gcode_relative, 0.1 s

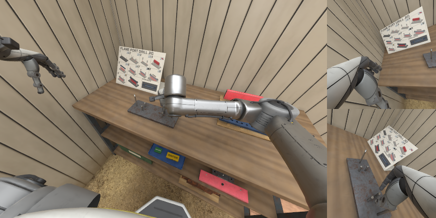R 563 131 105, 5 2 -100, 88 47 5, 11, tips 15 32 134, 16 70 135, 7 48 77, -11 44 70. L 415 562 284, 0 0 -100, -94 -35 0, 104, tips 9 10 133, 25 -112 135, 6 -113 135, -11 -113 131. Base. Camera 134 23 515, 70 17 -69, 24 -97 0

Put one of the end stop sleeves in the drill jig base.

T1 G91 G1 X3.9 Y-10.2 Z13.4 A0.0 B0.0 C0.0 S11.5
T1 M100 (middle) 0.0 -0.1 1.1
T1 M100 (ring) 0.0 -0.9 1.2
